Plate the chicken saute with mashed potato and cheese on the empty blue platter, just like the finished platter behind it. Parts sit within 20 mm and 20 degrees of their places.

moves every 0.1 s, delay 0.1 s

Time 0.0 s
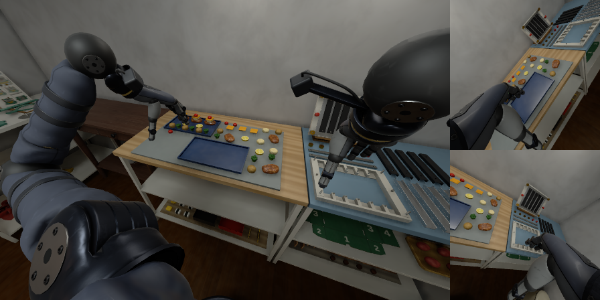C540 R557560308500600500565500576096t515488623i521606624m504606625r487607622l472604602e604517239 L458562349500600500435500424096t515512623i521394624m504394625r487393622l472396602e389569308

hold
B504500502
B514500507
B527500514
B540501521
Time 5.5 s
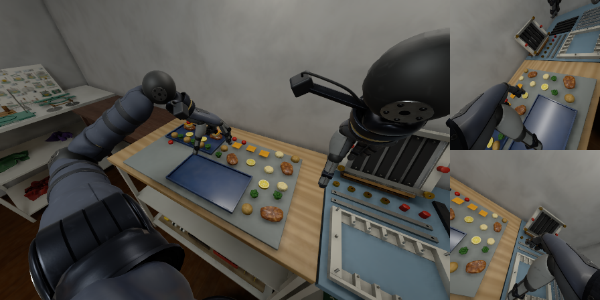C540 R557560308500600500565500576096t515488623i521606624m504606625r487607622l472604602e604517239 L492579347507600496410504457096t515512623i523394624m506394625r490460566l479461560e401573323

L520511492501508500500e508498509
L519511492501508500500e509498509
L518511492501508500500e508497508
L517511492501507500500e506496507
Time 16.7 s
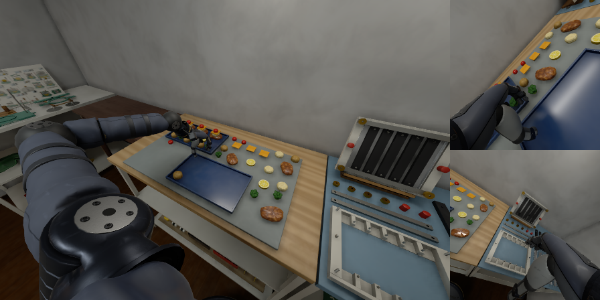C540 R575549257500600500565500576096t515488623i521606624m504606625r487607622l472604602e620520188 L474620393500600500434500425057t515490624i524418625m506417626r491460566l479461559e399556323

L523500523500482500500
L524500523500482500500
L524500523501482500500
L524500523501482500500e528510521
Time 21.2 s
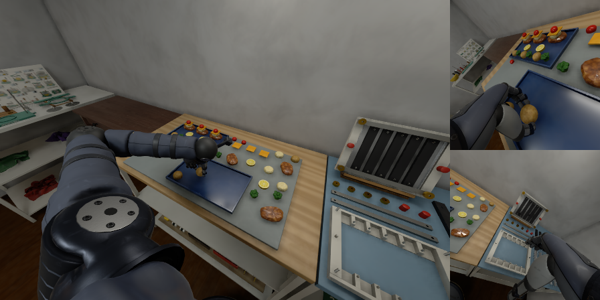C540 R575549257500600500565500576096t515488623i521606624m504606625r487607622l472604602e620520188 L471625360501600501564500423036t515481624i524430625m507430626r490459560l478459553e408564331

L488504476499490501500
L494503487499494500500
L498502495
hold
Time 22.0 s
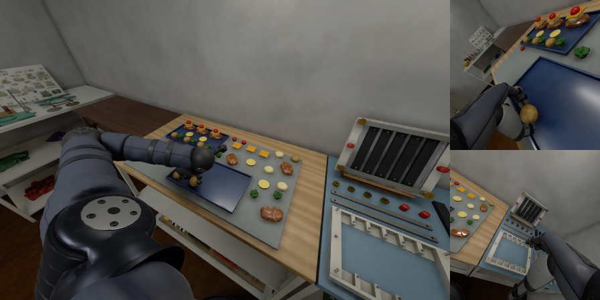C540 R575549257500600500565500576096t515488623i521606624m504606625r487607622l472604602e620520188 L467630354500600500571500430036t515481624i524430625m507430626r490459560l478459553e408565331

L500512500
hold
hold
L500502500
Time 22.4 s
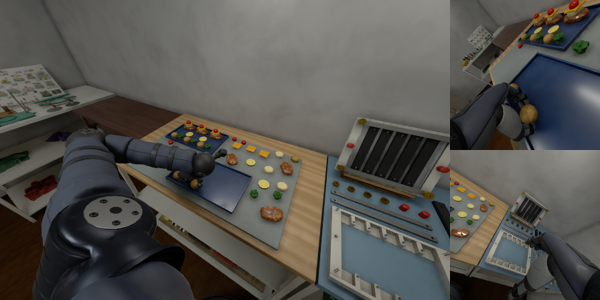C540 R575549257500600500565500576096t515488623i521606624m504606625r487607622l472604602e620520188 L467633354500600500571500430036t515481624i524430625m507430626r490459560l478459553e408566331

Lt501494499i499503500r500499499
Lt501495499i499502500
L499501500500502500500t500498500i500501500m500501500r500501500
L500501500500503500500t500501500i500499500m500499500r500501501
L500501500t500502500i500498500m500498500
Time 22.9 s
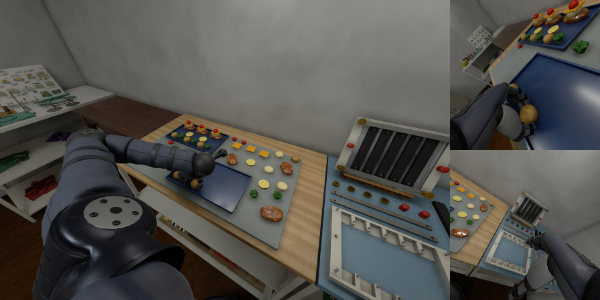C540 R575549257500600500565500576096t515488623i521606624m504606625r487607622l472604602e620520188 L467633354500600500570500429037t516482624i524430625m507430626r490459559l478459553e408566331

L500500500t500503500i500496500m500496500
L500498500t500504500i500495500m500495500
L500494500t500507500i500490500m500489500r500500502l500500502
L501488500t500505500r500499503
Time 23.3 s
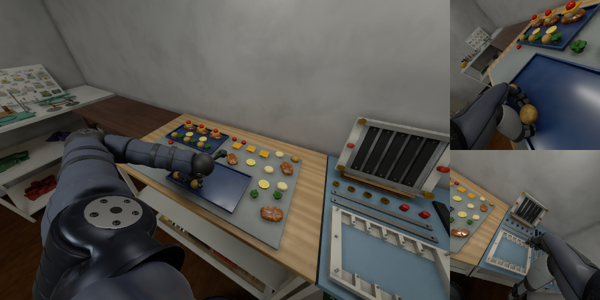C540 R575549257500600500565500576096t515488623i521606624m504606625r487607622l472604602e620520188 L468633354500600500570500428046t515485624i524424625m507425626r490459560l478459553e407565331

L505483502500502500500r500500503
L517482506499506500500l500500502
L530483510500510500500r499500502
L542488514500514501500l500500502e527512519
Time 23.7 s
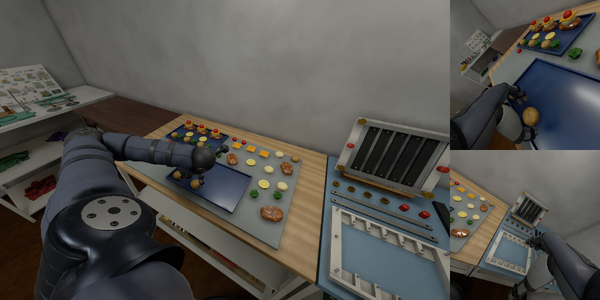C540 R575549257500600500565500576096t515488623i521606624m504606625r487607622l472604602e620520188 L472626356500600500565500424057t515489624i524418625m507417626r490459563l478459556e411567334

L549493516500517500500r500500502l500500502e533512520
L552496517500518500500e535512519
L551499517500517500500r500501501e536511517
L551500517501517499500r500501501l501501501
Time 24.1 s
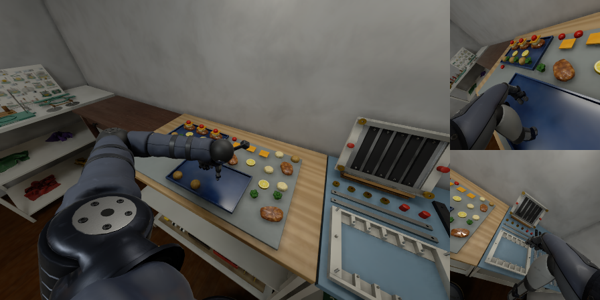C540 R575549257500600500565500576096t515488623i521606624m504606625r487607622l472604602e620520188 L493623363499600499545500411057t515490624i524418625m507417626r490459565l478459558e426572342

L551500517501518499500
L552500517500518499500
L552500517500517500500
L551499517501517500500
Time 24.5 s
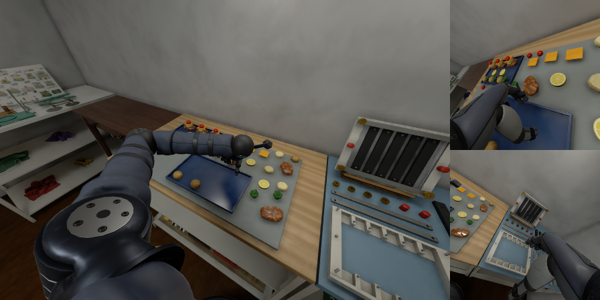C540 R575549257500600500565500576096t515488623i521606624m504606625r487607622l472604602e620520188 L515623370500600499520499402057t515490624i524418625m507417626r490460566l479460559e441575346

L551500517501518499500e533500506
L551500517500518499500e533498505
L551500518500518499500e533500503
L551500518500517499500e535501501
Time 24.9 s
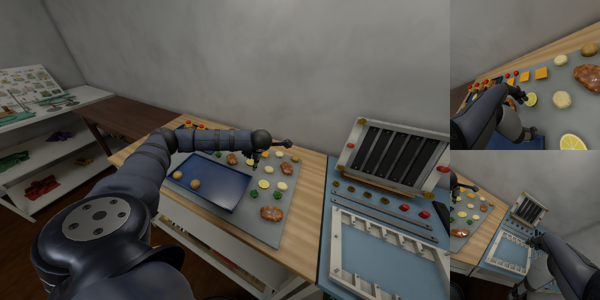C540 R575549257500600500565500576096t515488623i521606624m504606625r487607622l472604602e620520188 L537623378499600499494499400057t515490624i524418625m507417626r490460566l479460559e456575349

L551500518501517499500e536499500
L552502517501518499500
L552502517500518499500
L551503517500517499500
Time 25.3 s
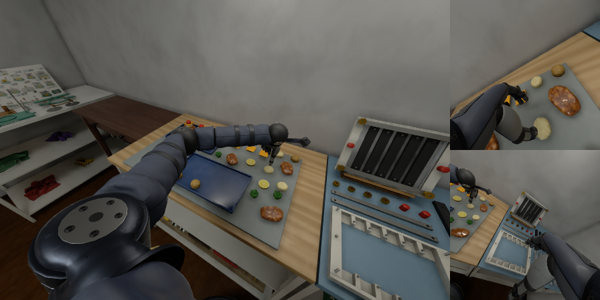C540 R575549257500600500565500576096t515488623i521606624m504606625r487607622l472604602e620520188 L559623385499600500469499405057t515490624i524418625m507417626r490460566l479460559e474575348

L550503517500517499500
L549504517501517499500
L546504516501516499500
L538504513500513499500
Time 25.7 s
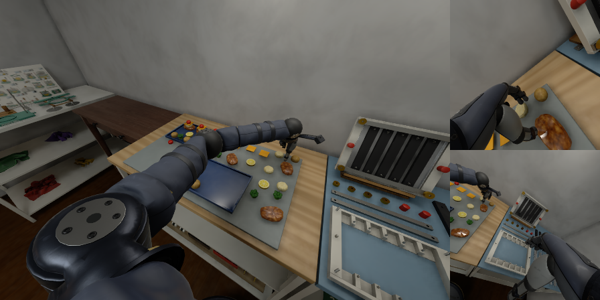C540 R575549257500600500565500576096t515488623i521606624m504606625r487607622l472604602e620520188 L580624392499600500446499416057t515490624i524418625m507417626r490460566l479460559e495574342

L528502510500509498500
L515501506501505499500
L504501503
hold
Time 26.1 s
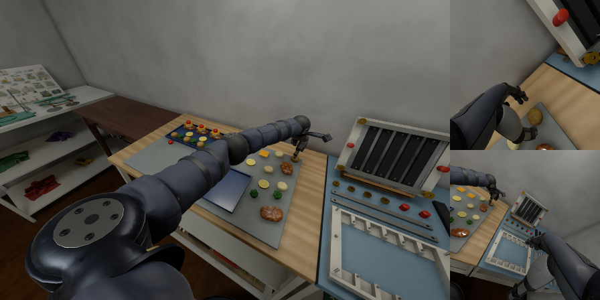C540 R575549257500600500565500576096t515488623i521606624m504606625r487607622l472604602e620520188 L590625396499600500436499423057t515490624i524418625m507417626r490460566l479460559e506572336

hold
L499508500t500495500i500504500m500504500
L500516500500499499500i500505500m500505500
L500520500t500495500i500505500m500505500
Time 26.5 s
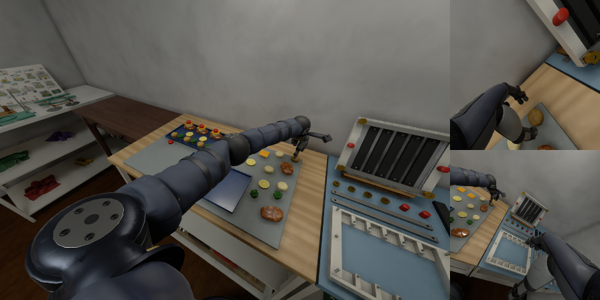C540 R575549257500600500565500576096t515488623i521606624m504606625r487607622l472604602e620520188 L590627396500600500436500423053t515487624i524420625m507419626r490460566l479460559e506573335

L499518500t500496500i500505500m500506500
L499514500t500496500i500505500m500506500
L500509500t499496500i500505500m500506500
L500504500t499496500i500505500m500506500
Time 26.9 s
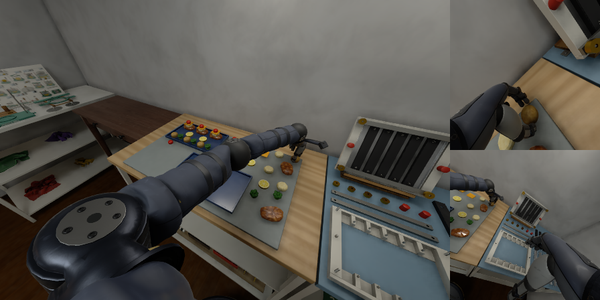C540 R575549257500600500565500576096t515488623i521606624m504606625r487607622l472604602e620520188 L590634396500600500437500423041t516482624i524426625m507426626r490460566l479460559e507576334

L500501500t500496500i500505500m500506500
Lt500501500i500505500m500500499
Lt500496500i500501500m500502499r500500499
Lt501492499i499501499m500503499r500500497l500500498
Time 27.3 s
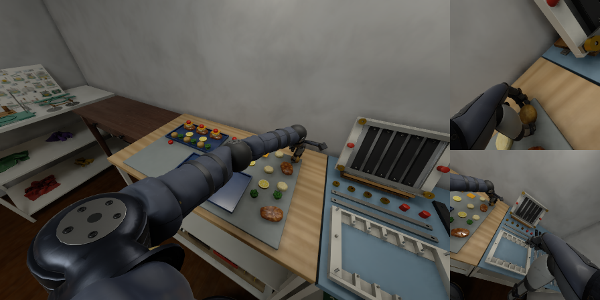C540 R575549257500600500565500576096t515488623i521606624m504606625r487607622l472604602e620520188 L590635396500600500437500423037t515482625i524430626m507429625r490460566l479460559e508576334

Lt501493499i499500499
L500499500i500502499r500500497l500500498
L500493500t500495499i500503500m500504499l500500498
L498485499500501500500r500499498
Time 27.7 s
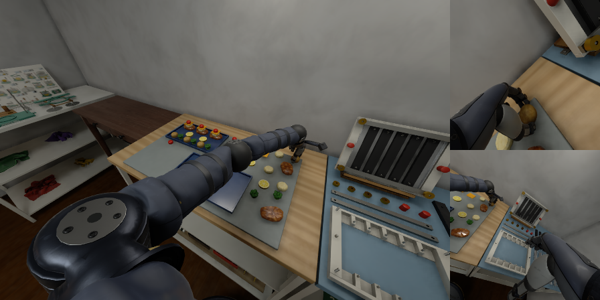C540 R575549257500600500565500576096t515488623i521606624m504606625r487607622l472604602e620520188 L590634396500600500437500423036t515481624i524429625m507429626r490460563l479460557e507576334

L489478495500503500500e473492520
L478477489500505500500
L466482482499507500500t500494499r500499499l500499499
L458489477499509500500t500493499
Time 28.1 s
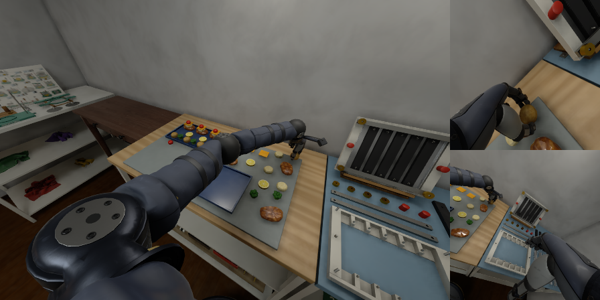C540 R575549257500600500565500576096t515488623i521606624m504606625r487607622l472604602e620520188 L584626393500600501433501426036t515481624i524430626m507430625r490459561l478460556e490574343

L454495475499510500500r500500498
L453498474499511500500l501500499
L452500474499511500500r500500499
L452500474499511500500e443496503
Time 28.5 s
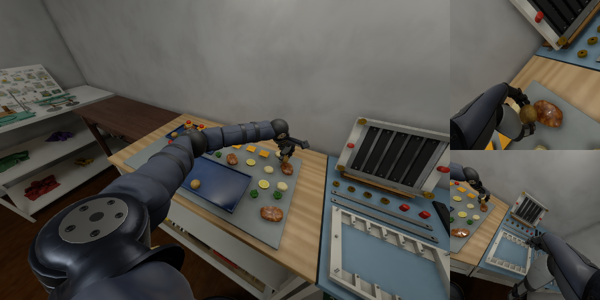C540 R575549257500600500565500576096t515488623i521606624m504606625r487607622l472604602e620520188 L565624382500600500423501436036t515481624i524430626m507430625r490459559l479459554e464577348

L452501474499511500500
L452500474499511500500
L453501474499511500500
L453500474500511500500
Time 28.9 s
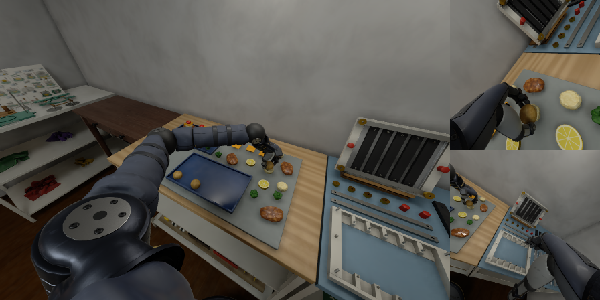C540 R575549257500600500565500576096t515488623i521606624m504606625r487607622l472604602e620520188 L545624371501600500414501449036t515481624i524430626m507430625r490459559l479459554e441574346

L453500474500511500500
L452501474499511501500
L452501474499511501500
L453502474499511500500
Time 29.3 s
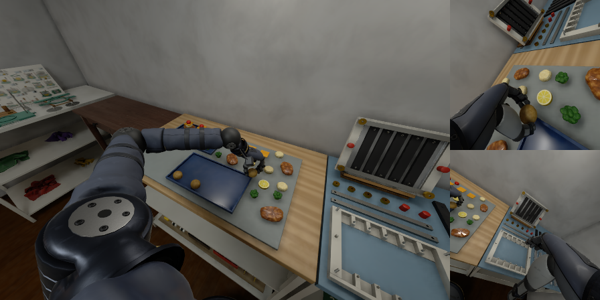C540 R575549257500600500565500576096t515488623i521606624m504606625r487607622l472604602e620520188 L524625360500600500407500464036t515481624i524430626m507430625r490459559l479459554e420569339

L453502475499511500500
L453503475500511500500
L454504476500511500500
L457504477499510500500
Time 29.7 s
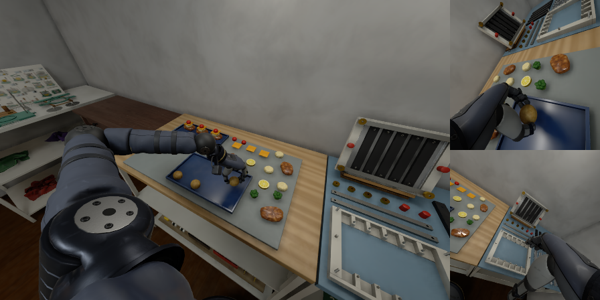C540 R575549257500600500565500576096t515488623i521606624m504606625r487607622l472604602e620520188 L504626349500600501402501479036t515481624i524430626m507430625r490459559l479459554e402560327

L465503481499508500500
L474502486500506500500
L486502492
L495501497
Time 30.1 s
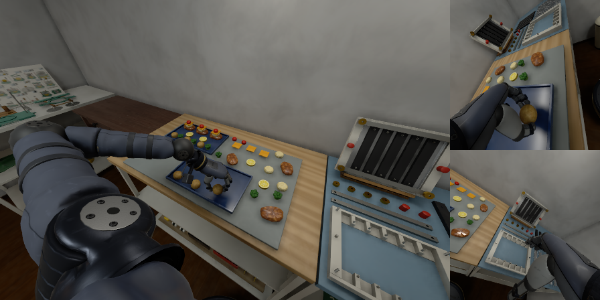C540 R575549257500600500565500576096t515488623i521606624m504606625r487607622l472604602e620520188 L491627342501600501401501489036t515481624i524430626m507430625r490459559l479459554e395552318

L500500500499501500500
hold
hold
L499509500500500501500
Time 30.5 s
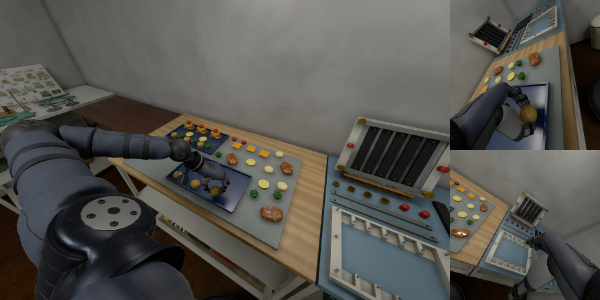C540 R575549257500600500565500576096t515488623i521606624m504606625r487607622l472604602e620520188 L490627341501600500400501490036t515481624i524430626m507430625r490459559l479459554e395552318

L499517500
L500516500
L500511500
hold
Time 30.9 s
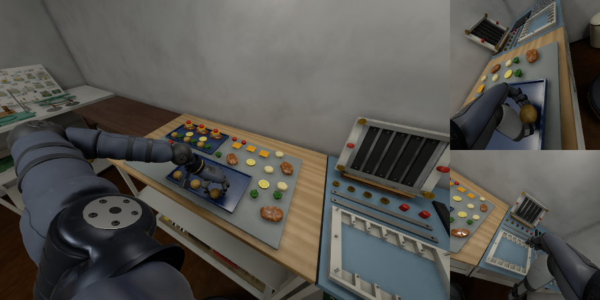C540 R575549257500600500565500576096t515488623i521606624m504606625r487607622l472604602e620520188 L490633341500600500400500490036t515481624i524430626m507430625r490459559l479459554e396554320

hold
hold
hold
L500501500500498500500t500495499
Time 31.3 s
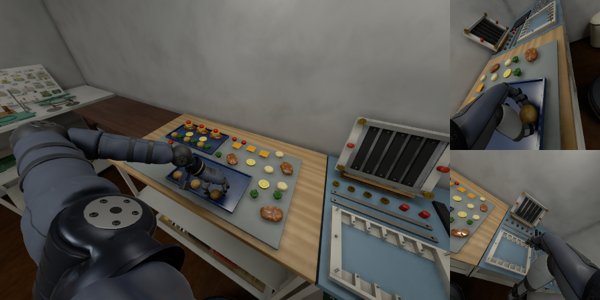C540 R575549257500600500565500576096t515488623i521606624m504606625r487607622l472604602e620520188 L490633341500600500400500490036t515481624i524430626m507430625r490459559l479459554e396554320

L500500500500497500500t500498500i500501500m500501500
Lt500501500i500499500m500499500
Lt500502500i500497500m500498500
L500498500t500503500i500496500m500496500
L500495500t500504500i500495500m500495500
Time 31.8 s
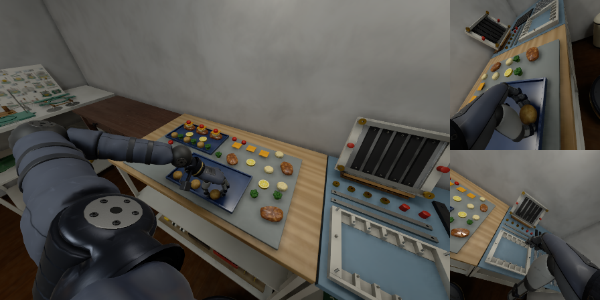C540 R575549257500600500565500576096t515488623i521606624m504606625r487607622l472604602e620520188 L490633341500600500401500488040t515483624i524428626m507428625r490459559l479459554e396554320

L501489500t500511500i500487500m500487500r500500502l500500502
L503483501500499500500i500487500m500487500r500502503l500500503
L512478503500497500500r500502503
L523477506500494500500r500501503
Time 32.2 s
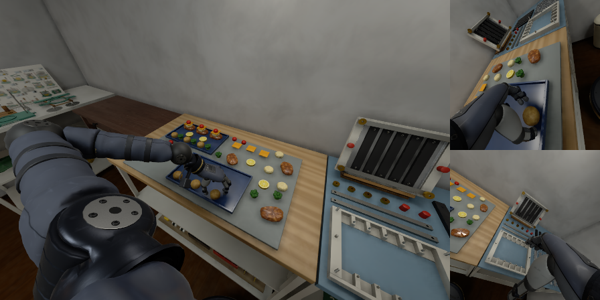C540 R575549257500600500565500576096t515488623i521606624m504606625r487607622l472604602e620520188 L491628342500600500401500487064t515493624i524414626m507415626r490460562l479460556e396553319

L536484510500490500500l500500502
L545491513500487500500r500500502
L549498514500487500500e539526535
L550501514501487500500r500499502l500501501
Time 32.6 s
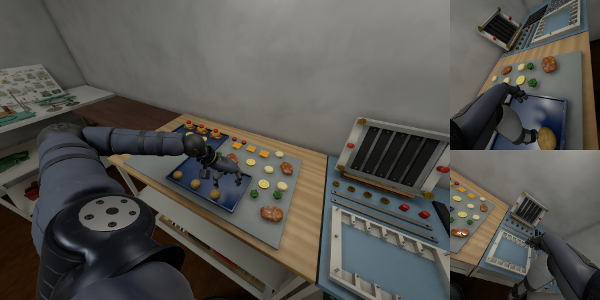C540 R575549257500600500565500576096t515488623i521606624m504606625r487607622l472604602e620520188 L507622346500600499404500472067t515494624i524413626m507413625r490461565l478460558e408563331

L550502513501486500500
L549504512500486500500
L547505512500487500500t500499500
L544506512501488500500
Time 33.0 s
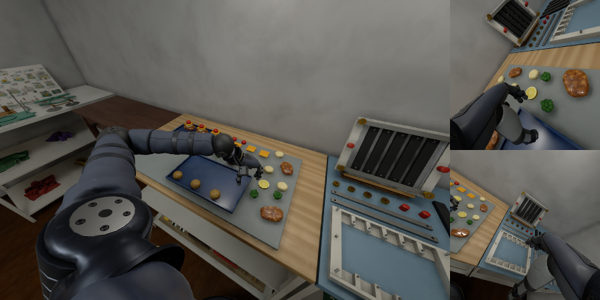C540 R575549257500600500565500576096t515488623i521606624m504606625r487607622l472604602e620520188 L528623352500600499411499454067t515494624i524413626m507413625r490460566l478460559e429572343

L536505510501490499500
L526504506500493499500
L513503503500496500500
hold
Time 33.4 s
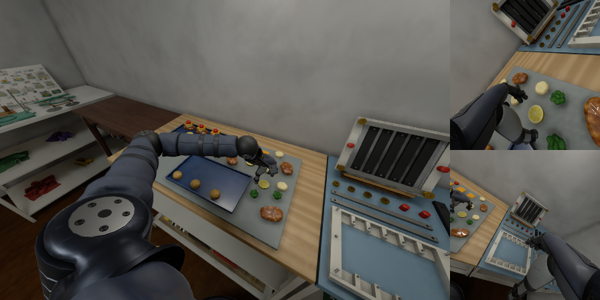C540 R575549257500600500565500576096t515488623i521606624m504606625r487607622l472604602e620520188 L542625356500600499418500442066t515494624i524413626m507413625r490460566l478461559e441577346

hold
hold
L500508500500497500500t500496500i500503500m500504500
L500517500500493500500t500495500i500504500m500505500
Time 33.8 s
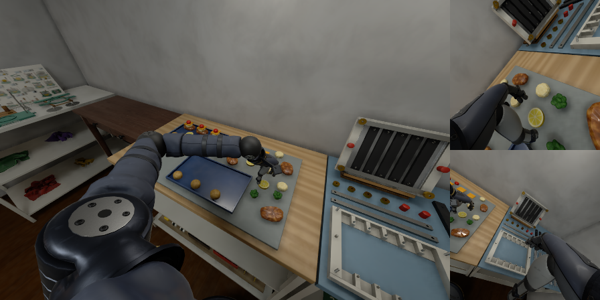C540 R575549257500600500565500576096t515488623i521606624m504606625r487607622l472604602e620520188 L542625356500600500419500441066t515494624i524413626m507413626r490460566l478461559e442578346

L499521500500494500500t500495500i500504500m500505500
L499520500501496500500t500495500i500504500m500505500
L500515499t500496500i500505500m500505500
L500510499500499500500t500496500i500505500m500505500
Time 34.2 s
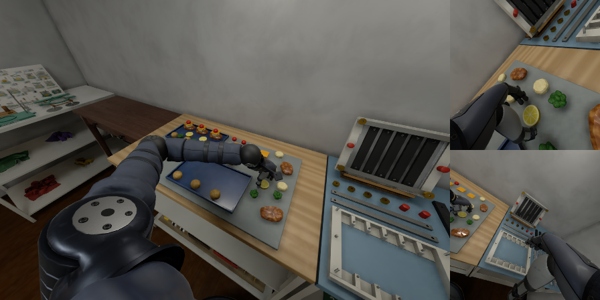C540 R575549257500600500565500576096t515488623i521606624m504606625r487607622l472604602e620520188 L542634356500600500424500435053t515487624i524418626m507420626r490460566l478461559e442582345

L500504500t500496500i500505500m500506500
Lt500496500i500505500
Lt501496500i500506500m500505500
Lt501495500i500506500m500505500
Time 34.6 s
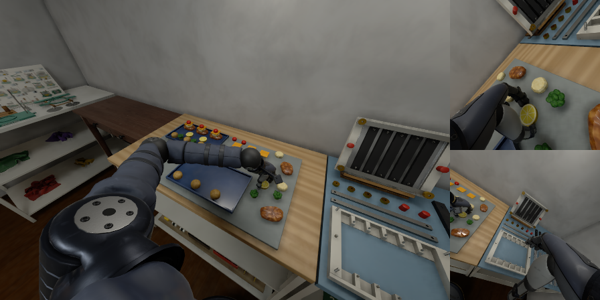C540 R575549257500600500565500576096t515488623i521606624m504606625r487607622l472604602e620520188 L542635356500600501424501435046t514485624i524424626m507426625r490460566l478461559e443582345

Li500506500m500506500
L499504500t501500500i500506500m499500500
Lt500499500i500502500m500501500
Lt500494499i499503499m500503499r500500499
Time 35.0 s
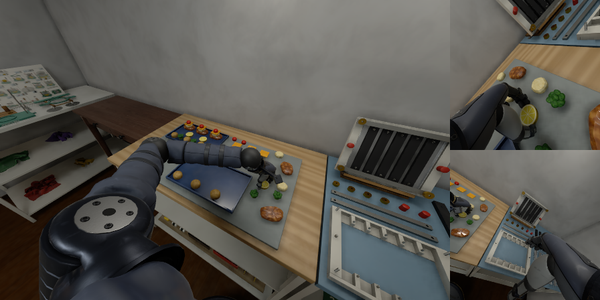C540 R575549257500600500565500576096t515488623i521606624m504606625r487607622l472604602e620520188 L543635356501600501424501435042t515485625i524428626m506428626r490460566l478461559e443582345

L499503500r500500497l501500498
L499497500
L497489500r500500497l500500497
L489480502500499500500e490487501
L479475504500498500500r499499498e480481500
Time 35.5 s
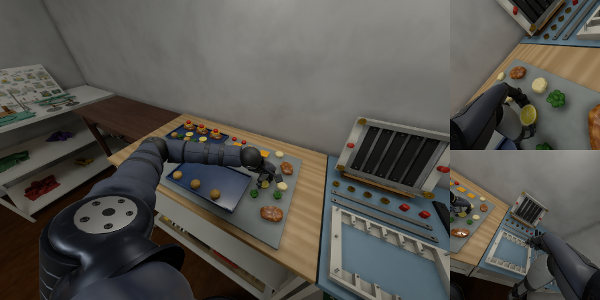C540 R575549257500600500565500576096t515488623i521606624m504606625r487607622l472604602e620520188 L541632356500600500424500435041t515484624i524429625m507428625r491460563l479460556e440579345

L466479506500497500500
L456487508500496500500
L451494509500495500500
L450498510499495500500
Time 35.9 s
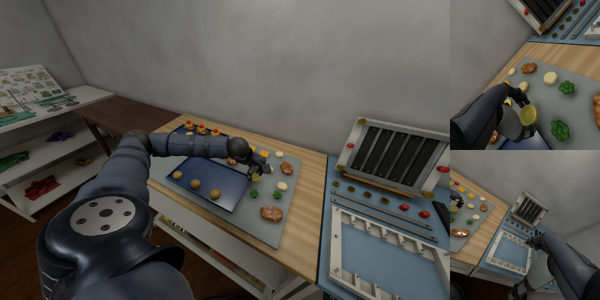C540 R575549257500600500565500576096t515488623i521606624m504606625r487607622l472604602e620520188 L526625359500600501428500431040t515484624i524429625m507428625r490459561l478460556e424572341

L450499510499495500500
L450500509500495500500
L450501509500495500500
L450502509500495501500
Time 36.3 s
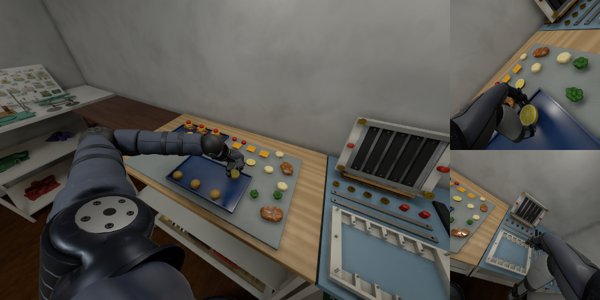C540 R575549257500600500565500576096t515488623i521606624m504606625r487607622l472604602e620520188 L505624363501600500433501426040t515484624i524429625m507428625r490459561l478460556e407563330

L450502509500494501500
L451503510500495500500
L453504509500495500500
L456504509500495500500
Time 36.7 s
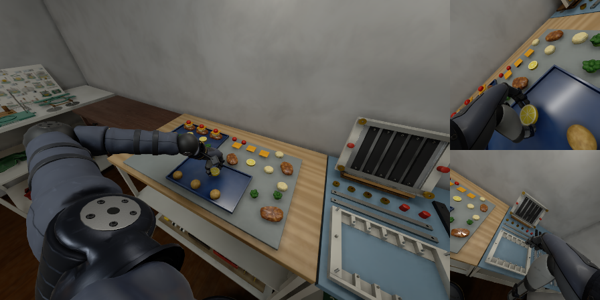C540 R575549257500600500565500576096t515488623i521606624m504606625r487607622l472604602e620520188 L483625367500600500439500421040t515484624i524429625m507428625r490459561l478460556e395552318

L463504507500496500500
L473504505500497500500e491491485
L486502503
L495500501
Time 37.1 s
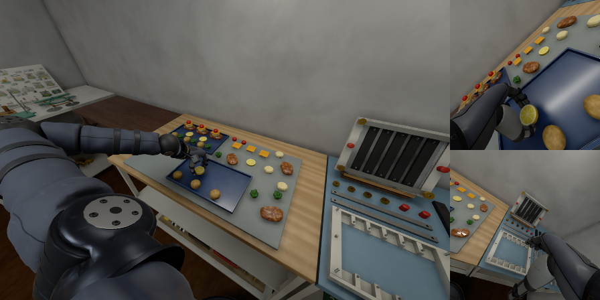C540 R575549257500600500565500576096t515488623i521606624m504606625r487607622l472604602e620520188 L469627369500600501443501418040t515484624i524429625m507428625r490459561l478460556e391547312

hold
hold
hold
hold
L501509500
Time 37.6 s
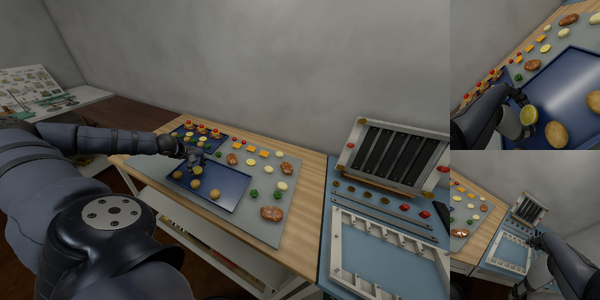C540 R575549257500600500565500576096t515488623i521606624m504606625r487607622l472604602e620520188 L469627369500600500443500418040t515484624i524429625m507428625r490459561l478460556e391547311

L501517500
L500517500499500500500
L500511500
L500505500
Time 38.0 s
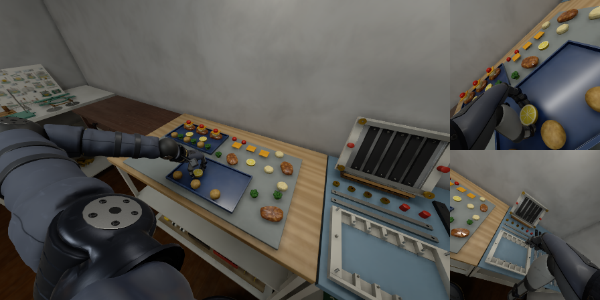C540 R575549257500600500565500576096t515488623i521606624m504606625r487607622l472604602e620520188 L469633369500600500443500418040t515484624i524429625m507428625r490459561l478460556e392549314

hold
hold
hold
L500501500500501500500t500496500i500502500r500500499
L500501500500503500500t500499500i500501500m500501500r500500499
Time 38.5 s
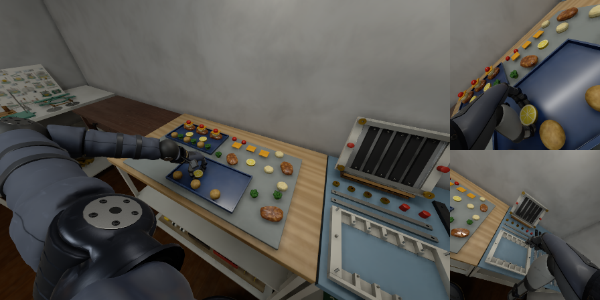C540 R575549257500600500565500576096t515488623i521606624m504606625r487607622l472604602e620520188 L469633369500600500443500418040t515484624i524429625m507429625r490459561l478460556e392549314

Lt500501500i500499500m500499500r500500501
L500500500t500502500i500497500m500497500r500500501
L500498500t500503500i500496500m500496500
L500495500t500504500i500495500m500495500
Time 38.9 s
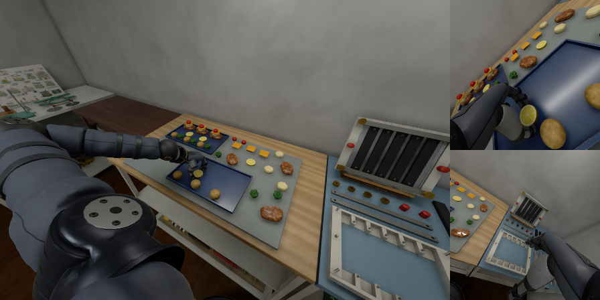C540 R575549257500600500565500576096t515488623i521606624m504606625r487607622l472604602e620520188 L469633369500600500441500419044t514486624i524427625m507427625r490459562l478461556e392548314

L501489500t500510500i500486500m500487500r500500502l500500502
L504484501t501507500m500488500
L515482505t501503500r500500502
L528482509500501500500r500500502l501500502
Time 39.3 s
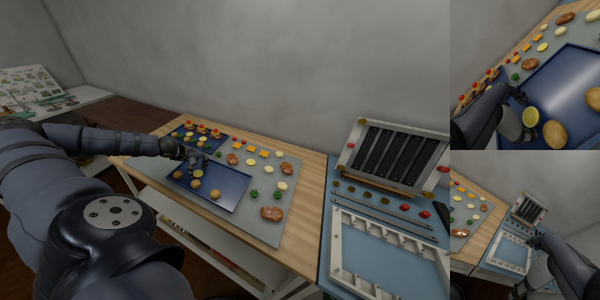C540 R575549257500600500565500576096t515488623i521606624m504606625r487607622l472604602e620520188 L470628370500600500441500419065t515494624i524414626m507414625r490459563l478461557e392548314

L539486513
L546491515500501500500
L549496515500501500500r500501501
L549498515500502500500
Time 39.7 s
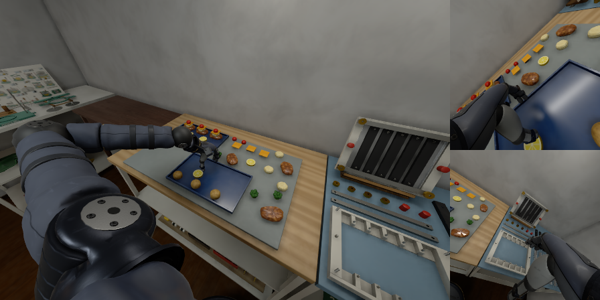C540 R575549257500600500565500576096t515488623i521606624m504606625r487607622l472604602e620520188 L487623375500600500440500420066t515494624i524413625m507413625r490459565l479461559e402559326

L548499515
L548499515501501500500e540521528
L549500516501501500500e543517526
L549501516501502500500
